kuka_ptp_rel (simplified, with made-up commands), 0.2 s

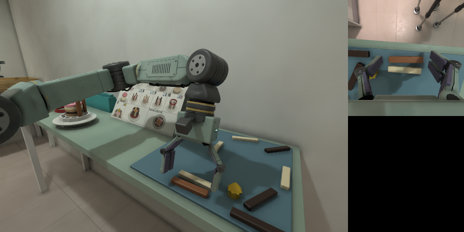R joints 7 99 82 108 65 91 74, 382 -402 45, -25 5 -97, 19 98 0, 107. Torso joints 618. Base. Camera 82 -474 295, 89 33 -32, 35 -94 2

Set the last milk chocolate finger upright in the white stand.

PTP_REL {A1 -0.12, A2 -0.88, A3 1.12, A4 0.45, A5 1.17, A6 -0.81, A7 0.13}
